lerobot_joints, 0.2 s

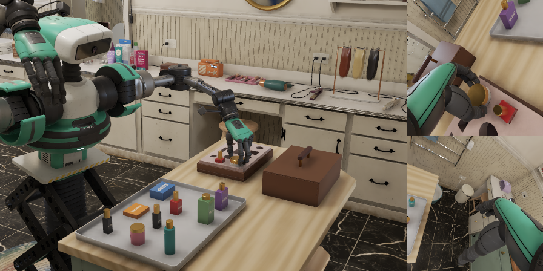R joints 135 62 -71 90 -98 111 -145, 464 -354 429, 0 0 -100, 98 -21 0, 96, tips 15 -12 123, 21 106 124, 4 106 125, -13 107 122, -28 104 102. L joints 102 92 -94 118 82 -52 8, 482 355 67, 2 4 -100, -94 33 -1, 47, tips 15 -13 125, 24 -74 126, 6 -75 126, -10 -43 56, -22 -42 51. Torso joints 210. Base. Camera 1370 -953 691, -59 74 -32, 78 63 1
{"right_j1.pos": 134.5, "right_j2.pos": 61.9, "right_j3.pos": -71.2, "right_j4.pos": 89.6, "right_j5.pos": -97.7, "right_j6.pos": 110.8, "right_j7.pos": -145.1, "right_grip.pos": 100, "right_thumb_x.pos": 15.0, "right_thumb_y.pos": -12.0, "right_thumb_z.pos": 123.1, "right_index_x.pos": 21.1, "right_index_y.pos": 105.6, "right_index_z.pos": 124.2, "right_middle_x.pos": 4.0, "right_middle_y.pos": 106.3, "right_middle_z.pos": 125.3, "right_ring_x.pos": -12.5, "right_ring_y.pos": 106.7, "right_ring_z.pos": 121.6, "right_little_x.pos": -28.1, "right_little_y.pos": 104.4, "right_little_z.pos": 102.2, "left_j1.pos": 101.5, "left_j2.pos": 91.7, "left_j3.pos": -93.6, "left_j4.pos": 117.8, "left_j5.pos": 81.6, "left_j6.pos": -52.0, "left_j7.pos": 8.4, "left_grip.pos": 49, "left_thumb_x.pos": 15.1, "left_thumb_y.pos": -13.1, "left_thumb_z.pos": 124.6, "left_index_x.pos": 23.9, "left_index_y.pos": -74.3, "left_index_z.pos": 125.6, "left_middle_x.pos": 6.0, "left_middle_y.pos": -75.4, "left_middle_z.pos": 125.8, "left_ring_x.pos": -10.4, "left_ring_y.pos": -42.7, "left_ring_z.pos": 56.0, "left_little_x.pos": -21.8, "left_little_y.pos": -41.5, "left_little_z.pos": 51.1, "t1.pos": 209.9, "forward.pos": 0.0, "left.pos": 0.0, "turn_left.pos": 0.0}

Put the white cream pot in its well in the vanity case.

{"right_j1.pos": 134.5, "right_j2.pos": 61.9, "right_j3.pos": -71.2, "right_j4.pos": 89.6, "right_j5.pos": -97.7, "right_j6.pos": 110.8, "right_j7.pos": -145.1, "right_grip.pos": 100, "right_thumb_x.pos": 14.9, "right_thumb_y.pos": -12.0, "right_thumb_z.pos": 123.1, "right_index_x.pos": 21.1, "right_index_y.pos": 105.6, "right_index_z.pos": 124.3, "right_middle_x.pos": 3.9, "right_middle_y.pos": 106.3, "right_middle_z.pos": 125.3, "right_ring_x.pos": -12.6, "right_ring_y.pos": 106.7, "right_ring_z.pos": 121.6, "right_little_x.pos": -28.2, "right_little_y.pos": 104.3, "right_little_z.pos": 102.2, "left_j1.pos": 101.6, "left_j2.pos": 91.7, "left_j3.pos": -93.5, "left_j4.pos": 117.8, "left_j5.pos": 81.6, "left_j6.pos": -52.0, "left_j7.pos": 8.4, "left_grip.pos": 55, "left_thumb_x.pos": 15.1, "left_thumb_y.pos": -9.4, "left_thumb_z.pos": 124.6, "left_index_x.pos": 23.9, "left_index_y.pos": -79.0, "left_index_z.pos": 125.6, "left_middle_x.pos": 6.0, "left_middle_y.pos": -80.1, "left_middle_z.pos": 125.8, "left_ring_x.pos": -10.7, "left_ring_y.pos": -43.1, "left_ring_z.pos": 55.9, "left_little_x.pos": -21.2, "left_little_y.pos": -41.1, "left_little_z.pos": 51.2, "t1.pos": 210.0, "forward.pos": 0.0, "left.pos": 0.0, "turn_left.pos": 0.0}
